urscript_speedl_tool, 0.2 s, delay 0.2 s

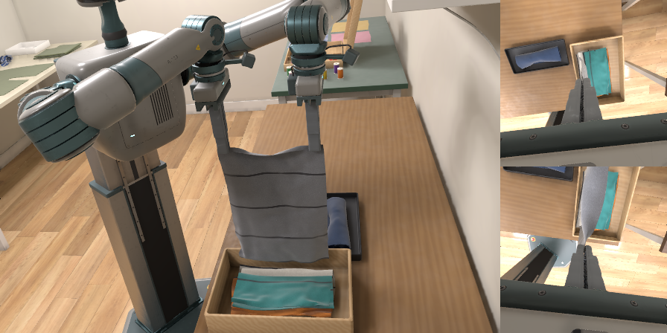R -125 486 945, 0 100 0, -17 0 -98, 2. L 78 487 909, 0 100 0, -17 0 -98, 3. Base. Camera 895, -7 50 86, 99 13 0

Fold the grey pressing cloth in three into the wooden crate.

speedl(in_tool([0.001, 0.026, 0.054, 0.00, 0.00, 0.00]), a=5) # right
rq_move(255) # right
speedl(in_tool([-0.002, 0.023, 0.053, 0.00, 0.00, 0.00]), a=5) # left
rq_move(255) # left
set_base([0.000, 0.000, 0.00])
